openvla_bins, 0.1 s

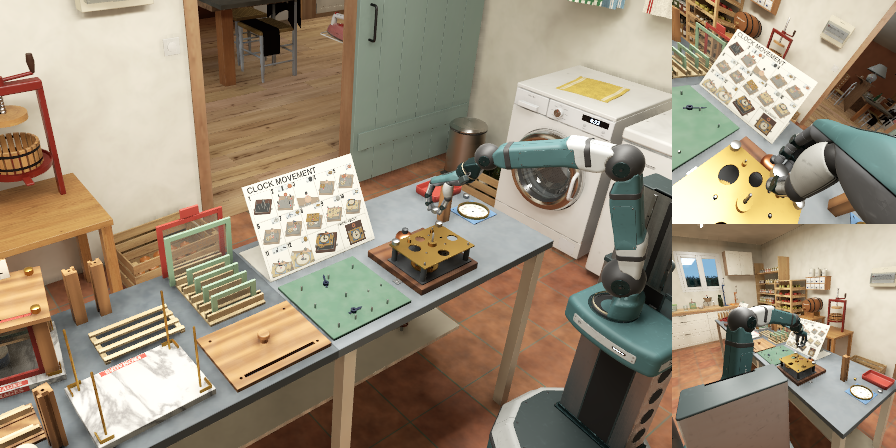R 305 -48 1940, -19 90 39, -70 -40 59, 17, tips 16 31 125, 22 63 125, 4 63 125. Base. Camera 1186, 3 -85 -53

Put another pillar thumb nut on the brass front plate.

124 144 121 128 122 124 6 128 128 128 128 128 128 128 128 128 128 128 128
